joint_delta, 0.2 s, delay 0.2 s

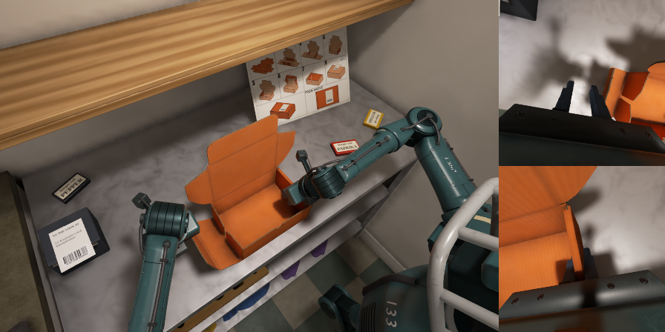R joints 104 33 -100 118 68 -84 95, 473 -101 24, 51 -7 -86, -13 -99 1, 9. L joints 107 51 -90 95 93 -90 37, 523 255 103, 26 -3 -97, -12 -99 0, 30. Torso joints 259. Base. Camera 218 325 751, 44 -44 -79, -67 -74 4

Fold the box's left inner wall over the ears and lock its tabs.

R493496487507471502519491 L497491500498499501507500 B500500500
